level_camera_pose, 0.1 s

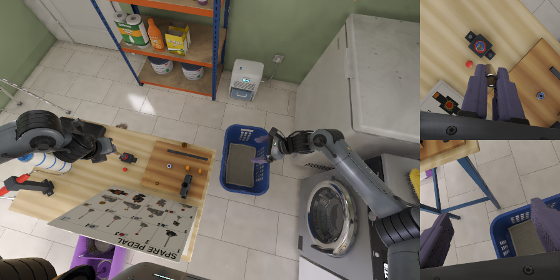R 210 750 242, -64 76 12, 30 11 95, 94. L -382 633 205, -9 96 26, 95 0 32, 13. Base. Camera 845, 0 93 36, 100 0 0
R553688311436576512530511595094 L405658301491596526595500532013 B500500500

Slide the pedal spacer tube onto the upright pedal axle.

R553688310 L399656305490596525593500537009
